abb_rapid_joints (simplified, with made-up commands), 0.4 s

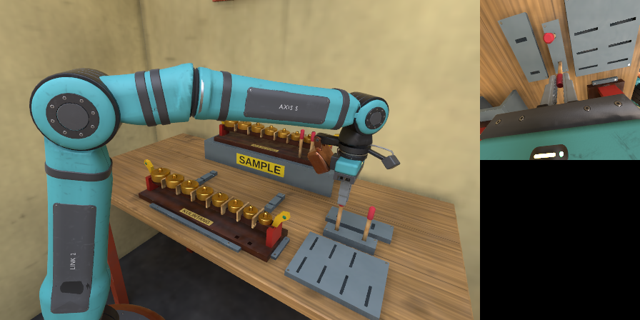R joints 17 7 91 0 81 -131, 705 -198 124, 0 0 -100, -91 -41 0, 12. Base. Camera 180 -533 479, 48 78 -41, 85 -52 1
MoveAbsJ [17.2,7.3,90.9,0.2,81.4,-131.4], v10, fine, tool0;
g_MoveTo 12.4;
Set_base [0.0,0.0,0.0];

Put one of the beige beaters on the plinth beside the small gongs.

MoveAbsJ [14.8,2.4,90.0,0.3,87.4,-129.0], v200, fine, tool0;
g_MoveTo 0.0;
Set_base [-0.1,-0.1,0.0];
